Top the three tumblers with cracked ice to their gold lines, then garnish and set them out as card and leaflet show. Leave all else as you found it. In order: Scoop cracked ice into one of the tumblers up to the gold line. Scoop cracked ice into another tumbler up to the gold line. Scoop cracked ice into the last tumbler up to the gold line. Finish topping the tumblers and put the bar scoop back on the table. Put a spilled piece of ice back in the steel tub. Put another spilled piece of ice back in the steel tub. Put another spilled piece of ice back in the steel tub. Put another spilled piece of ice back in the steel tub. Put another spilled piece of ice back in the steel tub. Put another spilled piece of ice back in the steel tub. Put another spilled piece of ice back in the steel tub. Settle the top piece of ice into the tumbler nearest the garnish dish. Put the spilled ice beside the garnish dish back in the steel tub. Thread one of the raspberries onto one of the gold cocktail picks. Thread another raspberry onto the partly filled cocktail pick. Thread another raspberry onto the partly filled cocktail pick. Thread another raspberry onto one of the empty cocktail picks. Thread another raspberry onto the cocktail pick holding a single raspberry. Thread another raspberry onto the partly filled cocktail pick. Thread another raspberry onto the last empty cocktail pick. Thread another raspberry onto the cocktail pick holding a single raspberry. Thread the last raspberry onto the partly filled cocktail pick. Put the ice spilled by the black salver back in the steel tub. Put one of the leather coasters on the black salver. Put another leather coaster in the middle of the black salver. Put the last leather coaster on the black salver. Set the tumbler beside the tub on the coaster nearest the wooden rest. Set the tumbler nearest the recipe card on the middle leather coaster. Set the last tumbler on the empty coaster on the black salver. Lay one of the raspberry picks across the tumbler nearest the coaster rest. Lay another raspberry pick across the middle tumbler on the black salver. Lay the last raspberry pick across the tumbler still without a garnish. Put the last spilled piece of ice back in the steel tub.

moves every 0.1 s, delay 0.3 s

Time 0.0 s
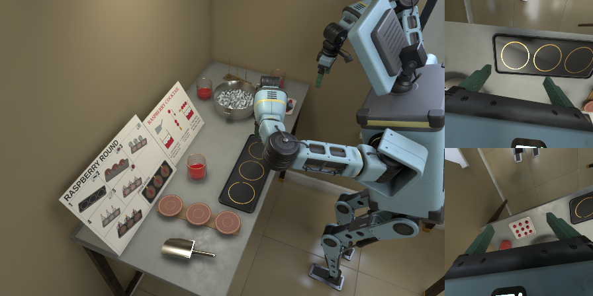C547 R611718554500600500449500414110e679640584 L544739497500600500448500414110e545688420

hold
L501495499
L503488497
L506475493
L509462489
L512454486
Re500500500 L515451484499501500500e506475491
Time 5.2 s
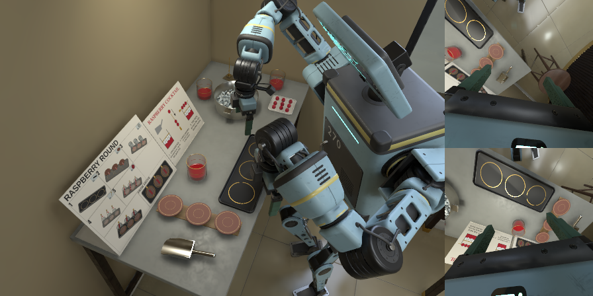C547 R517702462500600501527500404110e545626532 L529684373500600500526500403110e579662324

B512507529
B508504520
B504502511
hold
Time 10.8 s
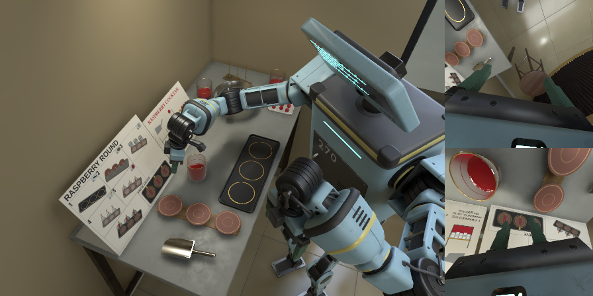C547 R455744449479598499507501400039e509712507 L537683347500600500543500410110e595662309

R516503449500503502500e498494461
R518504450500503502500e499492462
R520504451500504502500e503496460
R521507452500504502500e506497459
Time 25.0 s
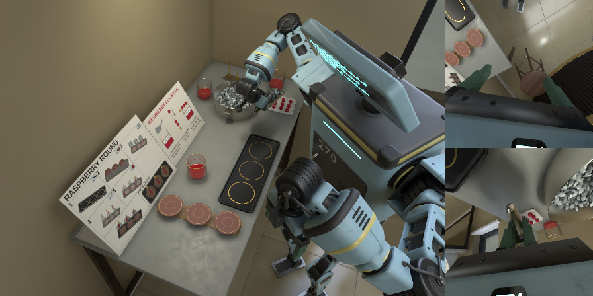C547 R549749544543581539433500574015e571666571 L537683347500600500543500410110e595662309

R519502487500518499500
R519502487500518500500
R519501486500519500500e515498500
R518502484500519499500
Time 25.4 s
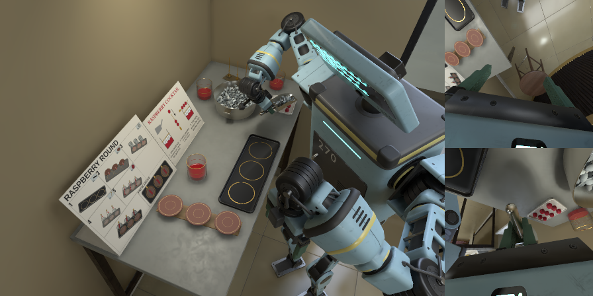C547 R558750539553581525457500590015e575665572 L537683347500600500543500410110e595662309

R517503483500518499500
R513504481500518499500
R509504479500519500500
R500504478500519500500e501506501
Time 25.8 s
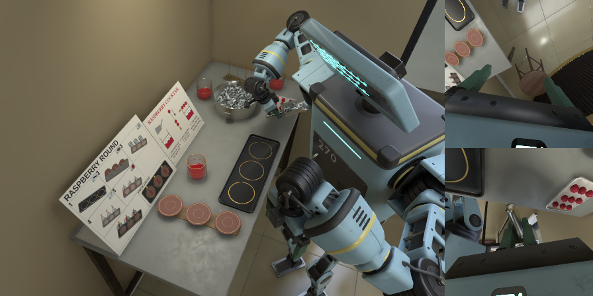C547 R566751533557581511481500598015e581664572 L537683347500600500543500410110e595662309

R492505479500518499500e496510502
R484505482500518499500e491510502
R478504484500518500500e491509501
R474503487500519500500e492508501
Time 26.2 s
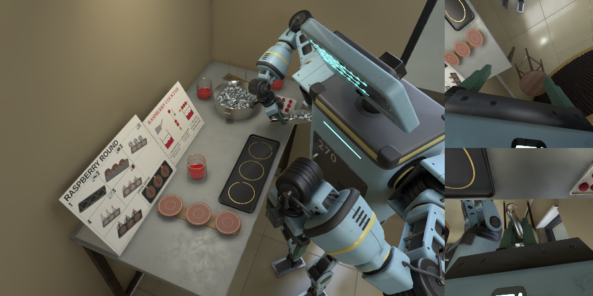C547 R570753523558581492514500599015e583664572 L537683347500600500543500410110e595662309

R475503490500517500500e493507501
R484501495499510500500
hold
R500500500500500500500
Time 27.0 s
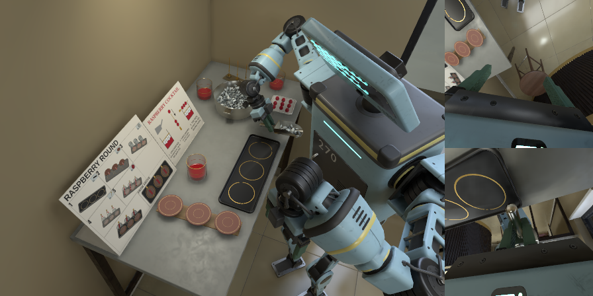C547 R558756515551581471549500587015e578669573 L537683347500600500543500410110e595662309

hold
hold
hold
hold
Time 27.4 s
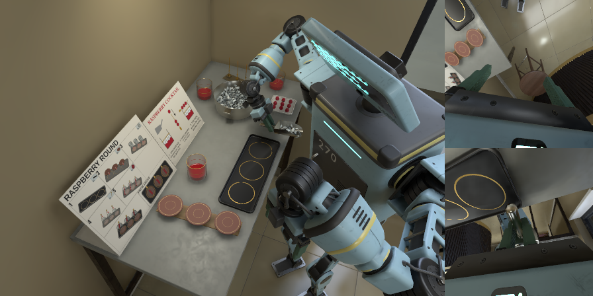C547 R558756515551581471549500587015e578669573 L537683347500600500543500410110e595662309

hold
R487500497500508499500
R474501494500516499500
R467502493500519500500
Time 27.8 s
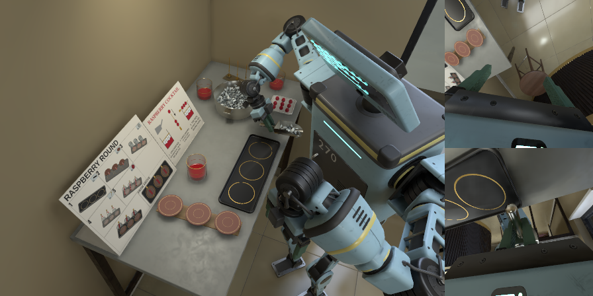C547 R558756515551581471549500587015e578669573 L537683347500600500543500410110e595662309

R466502494500519500500e494508500
R465500495500519500500
R464500495500519500500
R461499496500519500500
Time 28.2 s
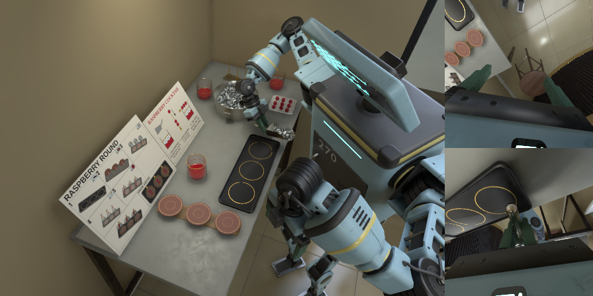C547 R548757513545581462565500576015e575671573 L537683347500600500543500410110e595662309

R459499497499518500500
R456497498499518500500e488508499
R454495499500519500500e486508498
R453491501500518500500e487506498
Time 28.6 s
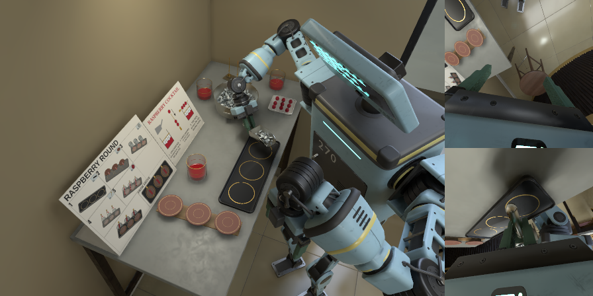C547 R532757511532581451585499553015e571674572 L537683347500600500543500410110e595662309

R456487503500517500500
R468485504500513500500
R481485505500508500500
R492491503500504500500
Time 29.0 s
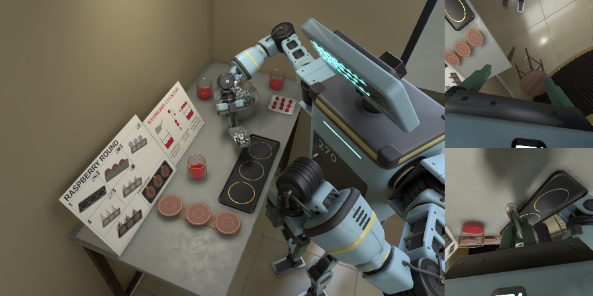C547 R512755510516581443596500527015e565677571 L537683347500600500543500410110e595662309

hold
hold
hold
hold
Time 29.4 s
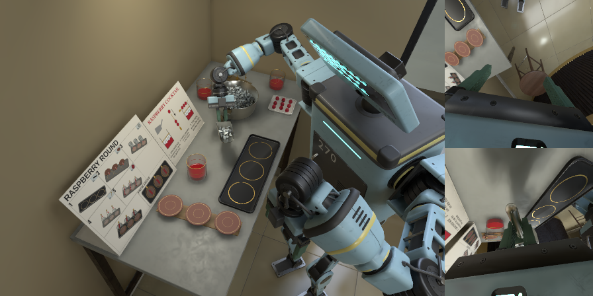C547 R502749512508581442599500513015e564677571 L537683347500600500543500410110e595662309

hold
hold
R500499500
hold
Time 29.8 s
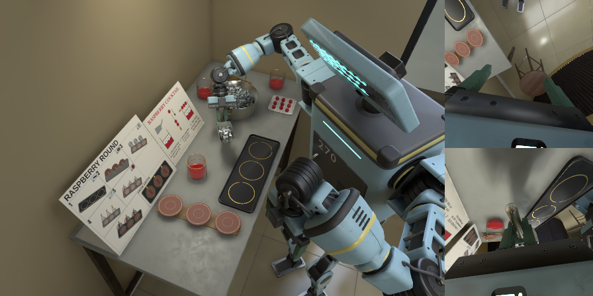C547 R502749512508581442599500513015e564677571 L537683347500600500543500410110e595662309

hold
hold
hold
hold
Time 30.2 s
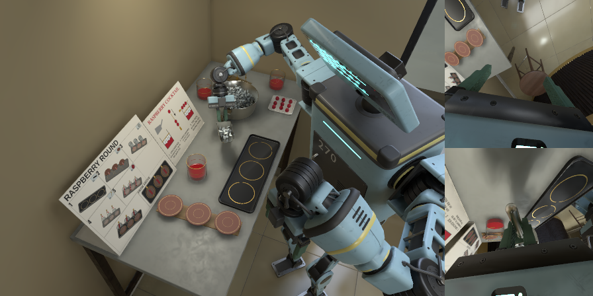C547 R502749512508581442599500513015e564677571 L537683347500600500543500410110e595662309

hold
hold
hold
hold
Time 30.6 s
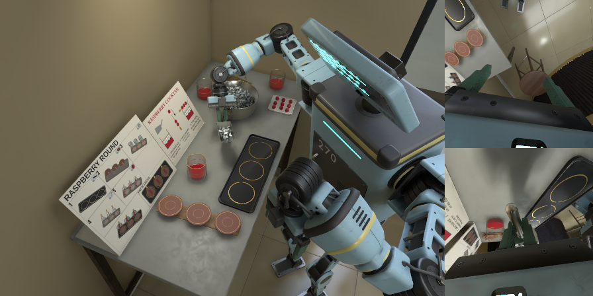C547 R502749512508581442599500513015e564677571 L537683347500600500543500410110e595662309

hold
hold
hold
hold
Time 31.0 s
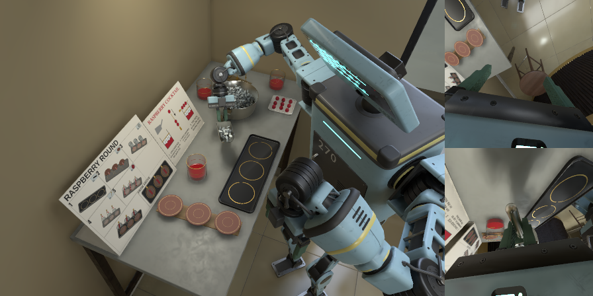C547 R502749512508581442599500513015e564677571 L537683347500600500543500410110e595662309

hold
hold
hold
hold
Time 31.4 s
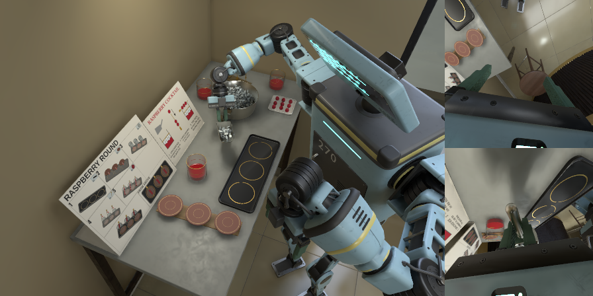C547 R502749512508581442599500513015e564677571 L537683347500600500543500410110e595662309

R493500498
R484500496501500501500
R474500494503500501500
R466500492504500501500
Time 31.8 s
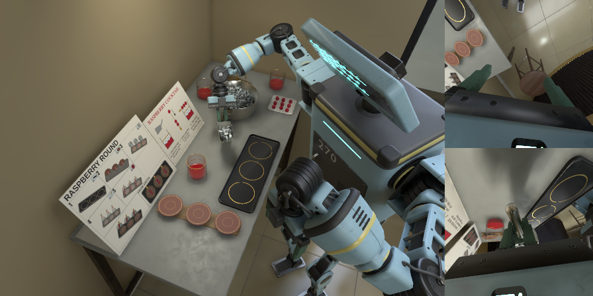C547 R502749512508581442599500513015e564677571 L537683347500600500543500410110e595662309

R462500491504500500500
R461499491504500500500
R461499491504500501500
R463499491505500501500
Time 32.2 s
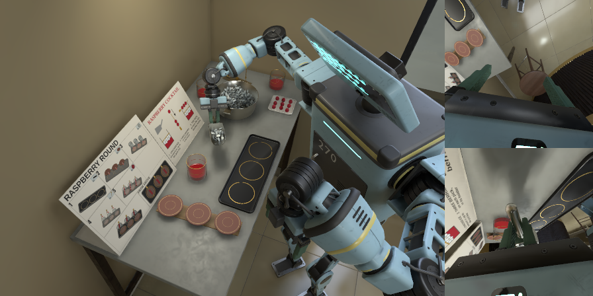C547 R493749510507583444599500513015e554679568 L537683347500600500543500410110e595662309

R472498492507501502500
R481497494510501502500
R491496496513500502500
R498494497514499502500
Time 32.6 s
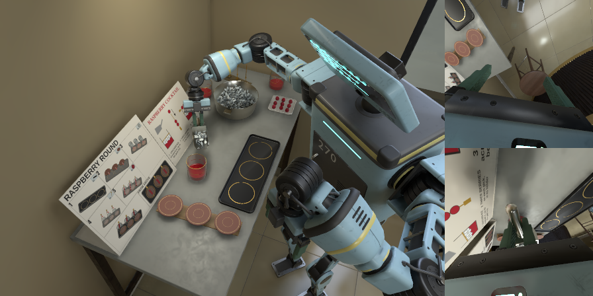C547 R474749505507587451599499514015e539683560 L537683347500600500543500410110e595662309

R501493497514500502500
R501493497514500501500
R501492497513500501500
R501492496512500501500
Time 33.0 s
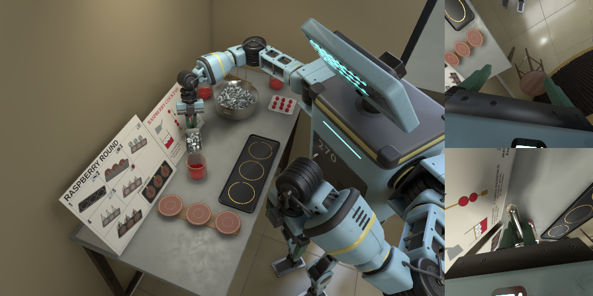C547 R469748503504594467599500513015e534684557 L537683347500600500543500410110e595662309

R500492496511500502500
R500493496510499501500e492496493
R501494496509500501500
R501494496508500501500
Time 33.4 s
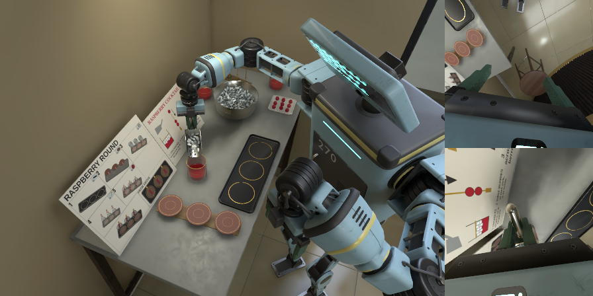C547 R469745502502599485599500513015e530684554 L537683347500600500543500410110e595662309

R501496497507500500500
R501496497505500500500
R501496497505500501500
R501496497505499501500
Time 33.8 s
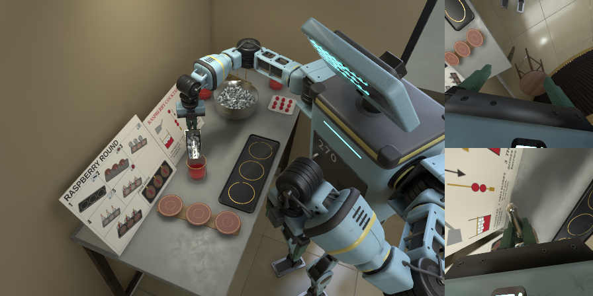C547 R469742500499600502599500513015e526683550 L537683347500600500543500410110e595662309

R500496496505500500500
R500496496505500500500
R500496497506500501500
R501496497506500501500
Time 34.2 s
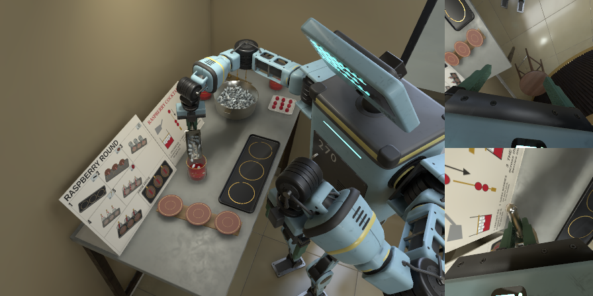C547 R470740499498600509599500513015e524682548 L537683347500600500543500410110e595662309

R501495497505500501500
R501495497505500501500
R501496496506500501500
R500496495506500500500
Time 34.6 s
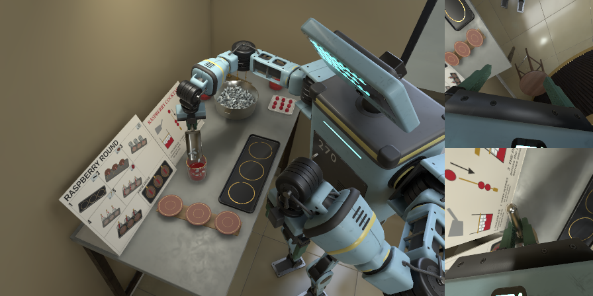C547 R470738497497598519599500513015e521682545 L537683347500600500543500410110e595662309

R500496495506500500500
R501496495507500501500
R501495495507500501500
R501495495506500501500
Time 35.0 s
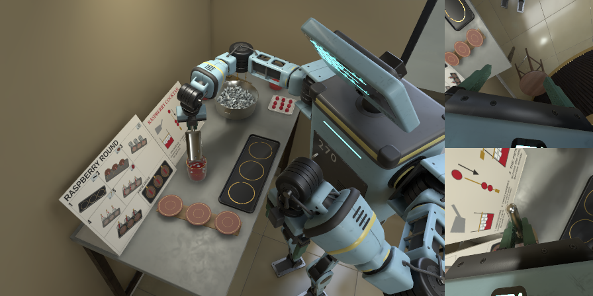C547 R470737496496596526599501513015e518682542 L537683347500600500543500410110e595662309

R501496495505500501500
R500497496505500501500
R500497498503500500500
R500498499
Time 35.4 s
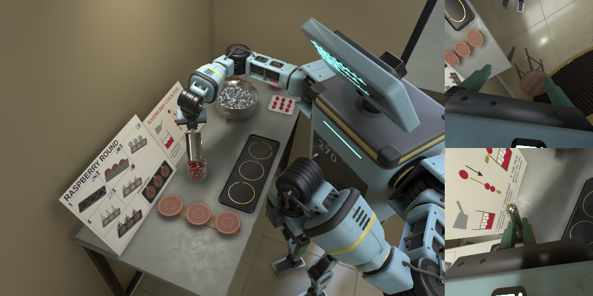C547 R470735493495593537599500513015e515682537 L537683347500600500543500410110e595662309

R500498500
R500498501499500500500
R500499505493500499500
R500500508487500498500
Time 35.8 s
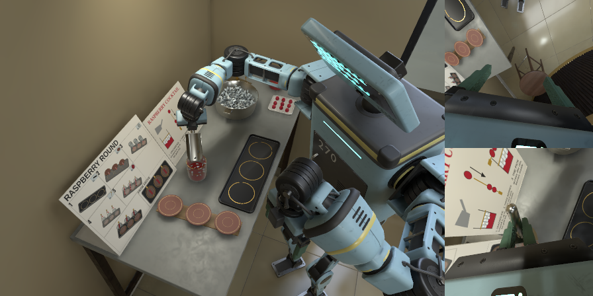C547 R470734492494591541599500513015e514681535 L537683347500600500543500410110e595662309

R499501511484500498500
R499502512482500498500
R498505511481500498500
R498508510481500498500
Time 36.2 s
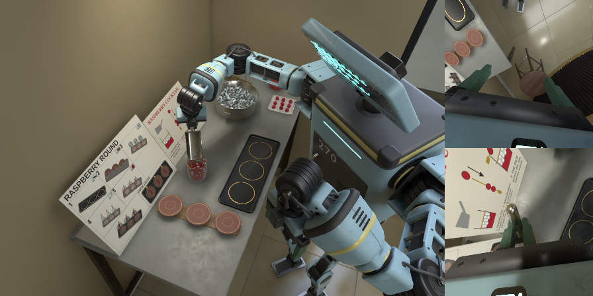C547 R470733493495594534599500513015e517681539 L537683347500600500543500410110e595662309

R499511510481500497500
R499511511481500498500
R503509515483501498500
R509506522487501498500
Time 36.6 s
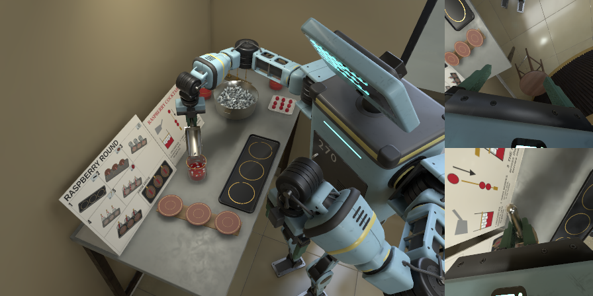C547 R470735498499600508599500513015e525682549 L537683347500600500543500410110e595662309

R517503532492502499500
R524501541496504500500
R527500545499504500500
R528500546500504499500e540496519
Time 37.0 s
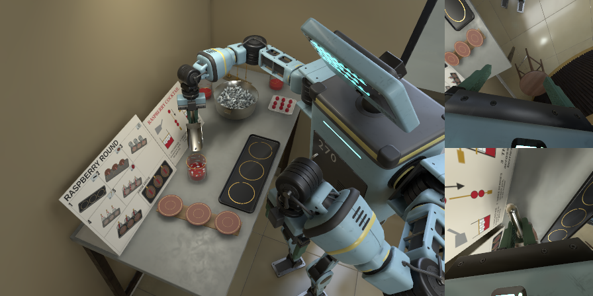C547 R471740506503598480599500512015e535682557 L537683347500600500543500410110e595662309

R528500546499504499500e540498516
R527499546499504500500e540497513
R528499546499504500500e538496510
R528500546499504500500e537497508
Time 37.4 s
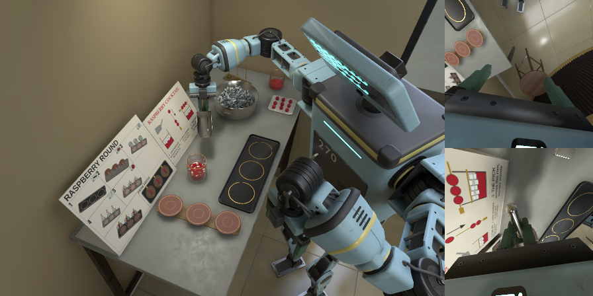C547 R482740526501597477600500506015e552679567 L537683347500600500543500410110e595662309

R527498546499504500500e536497506
R528500546500504499500e532497504
R528501546500504499500e530498502
R527499546499504500500e528498501
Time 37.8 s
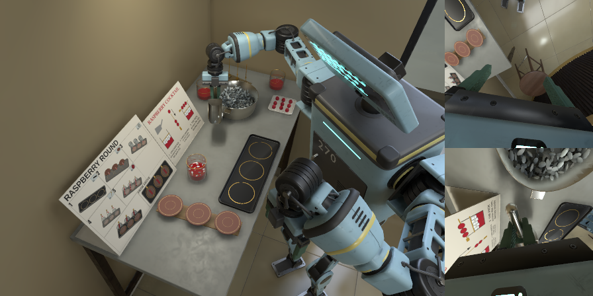C547 R494739546499597476600500500015e570678572 L537683347500600500543500410110e595662309

R527499546499504500500e523499500
R527499546500504500500e521500499
R525498544502504500500
R522496539504503500500
